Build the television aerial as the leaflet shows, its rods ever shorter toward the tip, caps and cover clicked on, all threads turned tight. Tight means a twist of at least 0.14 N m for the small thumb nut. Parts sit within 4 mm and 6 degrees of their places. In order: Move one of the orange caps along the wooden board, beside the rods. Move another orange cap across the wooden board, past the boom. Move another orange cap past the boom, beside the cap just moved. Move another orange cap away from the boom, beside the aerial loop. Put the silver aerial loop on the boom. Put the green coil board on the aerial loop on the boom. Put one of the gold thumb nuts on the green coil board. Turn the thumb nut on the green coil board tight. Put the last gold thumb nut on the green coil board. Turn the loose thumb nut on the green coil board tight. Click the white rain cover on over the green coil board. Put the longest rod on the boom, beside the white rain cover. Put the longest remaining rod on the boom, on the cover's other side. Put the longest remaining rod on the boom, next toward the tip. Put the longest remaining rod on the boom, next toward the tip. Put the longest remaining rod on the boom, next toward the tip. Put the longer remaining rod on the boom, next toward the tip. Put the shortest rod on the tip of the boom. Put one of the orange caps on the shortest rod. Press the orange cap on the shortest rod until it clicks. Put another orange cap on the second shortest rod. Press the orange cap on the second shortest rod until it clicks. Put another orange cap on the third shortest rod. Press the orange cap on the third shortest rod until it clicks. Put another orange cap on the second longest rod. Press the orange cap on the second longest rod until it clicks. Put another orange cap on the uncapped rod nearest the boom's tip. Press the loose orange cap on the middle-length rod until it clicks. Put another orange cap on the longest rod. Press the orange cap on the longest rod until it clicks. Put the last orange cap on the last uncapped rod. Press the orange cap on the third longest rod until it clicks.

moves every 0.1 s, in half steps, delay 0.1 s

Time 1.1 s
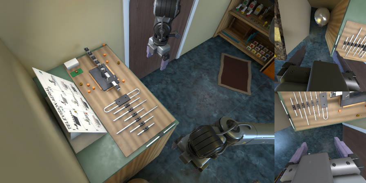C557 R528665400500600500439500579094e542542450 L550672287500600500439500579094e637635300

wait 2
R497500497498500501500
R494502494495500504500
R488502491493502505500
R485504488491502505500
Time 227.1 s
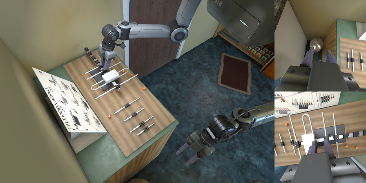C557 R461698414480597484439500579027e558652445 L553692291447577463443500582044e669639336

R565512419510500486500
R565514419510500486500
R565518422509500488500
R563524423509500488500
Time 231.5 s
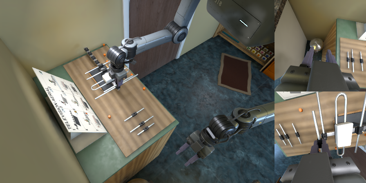C557 R477700396500600500439500579015e553650442 L553692291447577463443500582044e669639336

R435498585
R435500585
R434500583
R434500583
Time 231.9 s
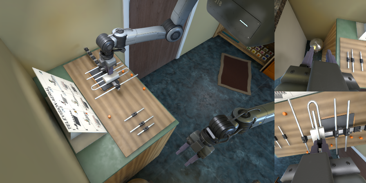C557 R462700415500600500439500579015e545649444 L553692291447577463443500582044e669639336

R435500585
R436502582
R438508578
R444514572
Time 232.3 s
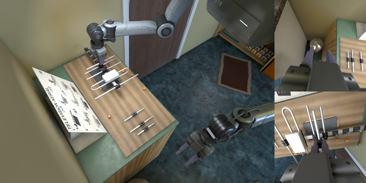C557 R448701433500600500439500579015e534645449 L553692291447577463443500582044e669639336

R464522548
R484526524
R497518507
hold
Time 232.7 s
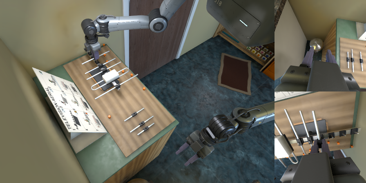C557 R441705442500600500439500579015e529643453 L554692291447577463443500582044e669639336

R499500498
hold
R500502500
R500506500
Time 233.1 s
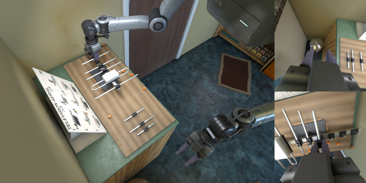C557 R441706442500600500439500579015e529643453 L553692291447577463443500582044e669639336

R502512499
R502514499500498500500
R500516500
R498522501
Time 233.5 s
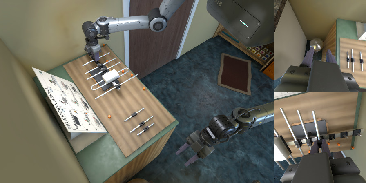C557 R441709442500600500438500579015e529642454 L553692291447577463443500582044e669639336

R500528500
R500522500
R501514502
R500508500
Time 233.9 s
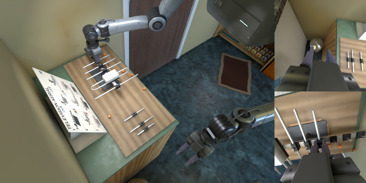C557 R441713442500600500438500579015e528642454 L553692291447577463443500582044e669639336

hold
hold
R500502500500500500510
R500500500500500500509
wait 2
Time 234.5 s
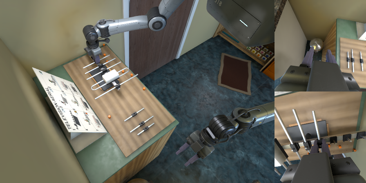C557 R441714442500600500438500579025e528642455 L553692291447577463443500582044e669639336

hold
hold
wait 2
R500482500
R503462498
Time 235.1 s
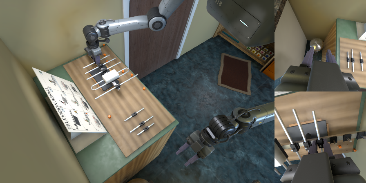C557 R441712442500600500439500579024e528642454 L553692291447577463443500582044e669639336

R509438488
R517424475498500501503
R535436450497500502500
R555462429497500502500
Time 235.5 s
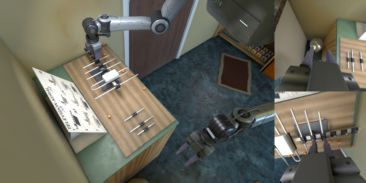C557 R445698436498600499439500579024e535645449 L553692291447577463443500582044e669639336

R567488414497500502500
R567504411498500504500
R566512412498500504500
R567518414495500503500
